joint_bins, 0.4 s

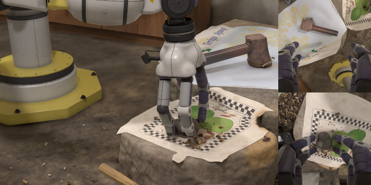R joints 98 16 -88 62 80 -80 -64, 970 -145 238, 8 3 -100, -34 94 0, 71, tips 29 -48 235, 29 48 234, -29 48 234, -29 -48 234. L joints 115 42 -85 103 -83 98 -36, 751 273 499, 0 0 -100, -15 -99 0, 202, tips 29 117 235, 29 -117 235, -29 -117 235, -29 117 235. Torso joints 102. Camera 1685 -1052 813, -65 66 -39, 72 69 -3

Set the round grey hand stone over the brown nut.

127 128 128 127 127 129 128 88 128 130 128 128 126 128 128 126 128 128 130 128 128 128 128 128 128 128 128 255 128 128 128 128 128 128 128 128 128 128 128 128 128
